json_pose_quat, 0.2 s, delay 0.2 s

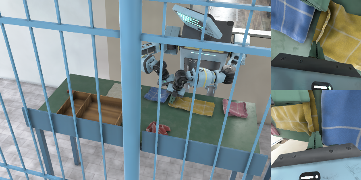R 431 -161 29, 1 47 -88, 1 -88 -47, 1. L 533 -148 24, -3 -23 -97, -1 97 -23, 2. Base. Camera 2039 36 1170, -79 -23 -58, -28 96 0
{"right": {"position": [0.431, -0.161, 0.029], "rotation": [0.240, -0.971, -0.001, -0.006], "gripper": 0.001}, "left": {"position": [0.533, -0.148, 0.024], "rotation": [0.016, 0.002, -0.993, 0.115], "gripper": 0.002}, "base": [0.000, 0.000, 0.000]}

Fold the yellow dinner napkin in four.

{"right": {"gripper": 0.000}, "left": {"position": [0.541, -0.153, 0.029], "rotation": [0.011, 0.001, -0.992, 0.124], "gripper": 0.000}}
